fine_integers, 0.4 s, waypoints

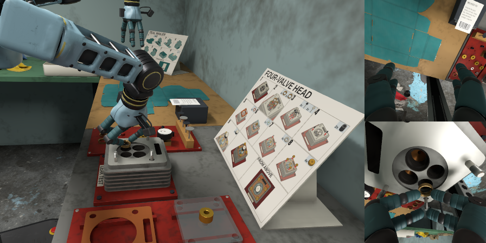R 329 -330 895, -11 41 -91, -96 -26 0, 15, tips 19 -15 109, 19 16 109, -19 9 107, -19 -10 107. L 518 134 1090, 0 0 -100, 0 -100 0, 112, tips 19 66 131, 19 -66 131, -19 -66 131, -19 66 131. Base. Camera 155 -934 1213, 47 80 -38, 87 -48 7
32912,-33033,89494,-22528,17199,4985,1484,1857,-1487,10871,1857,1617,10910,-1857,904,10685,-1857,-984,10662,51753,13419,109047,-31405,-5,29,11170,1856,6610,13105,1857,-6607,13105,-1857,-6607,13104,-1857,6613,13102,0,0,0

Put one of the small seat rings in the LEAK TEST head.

32951,-33066,88442,-23080,17616,3986,59,1857,-1283,10764,1857,1213,10704,-1857,1012,10729,-1857,-1090,10704,51771,13399,109036,-31406,-3,42,11170,1856,6610,13105,1857,-6607,13105,-1857,-6607,13105,-1857,6613,13102,1,-2,2
